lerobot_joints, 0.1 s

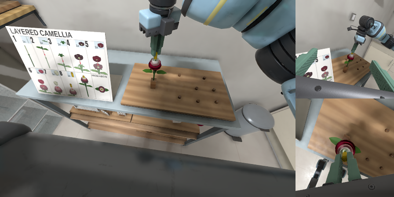R joints 130 4 -75 70 -89 104 30, 555 24 229, 3 5 -100, 61 -79 -2, 12. L joints 33 55 51 127 -60 69 -15, 395 368 367, 64 -76 -7, -76 -64 7, 110. Torso joints 320. Base. Camera 210 9 446, 53 7 -85, 13 -99 0
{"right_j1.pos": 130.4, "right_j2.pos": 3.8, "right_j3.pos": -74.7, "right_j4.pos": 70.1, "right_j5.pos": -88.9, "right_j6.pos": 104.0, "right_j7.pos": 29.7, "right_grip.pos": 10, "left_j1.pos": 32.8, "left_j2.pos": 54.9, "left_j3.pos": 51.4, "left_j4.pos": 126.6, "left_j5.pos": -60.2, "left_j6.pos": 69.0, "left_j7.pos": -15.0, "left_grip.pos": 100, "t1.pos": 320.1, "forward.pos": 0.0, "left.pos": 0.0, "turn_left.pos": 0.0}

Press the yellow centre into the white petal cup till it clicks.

{"right_j1.pos": 130.9, "right_j2.pos": 4.1, "right_j3.pos": -76.9, "right_j4.pos": 70.4, "right_j5.pos": -87.5, "right_j6.pos": 102.5, "right_j7.pos": 29.8, "right_grip.pos": 5, "left_j1.pos": 32.8, "left_j2.pos": 54.9, "left_j3.pos": 51.4, "left_j4.pos": 126.6, "left_j5.pos": -60.2, "left_j6.pos": 69.0, "left_j7.pos": -15.0, "left_grip.pos": 100, "t1.pos": 320.2, "forward.pos": 0.0, "left.pos": 0.0, "turn_left.pos": 0.0}
